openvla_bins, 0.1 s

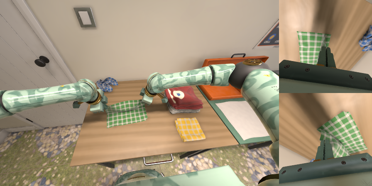R 25 51 590, -26 46 85, -28 80 -52, 2. L -203 83 553, 8 45 89, -16 -88 46, 2. Base. Head -8 48. Camera 1346, 0 -67 -74

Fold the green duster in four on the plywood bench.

129 133 128 132 127 127 1 129 133 128 132 128 128 0 128 128 128 128 128
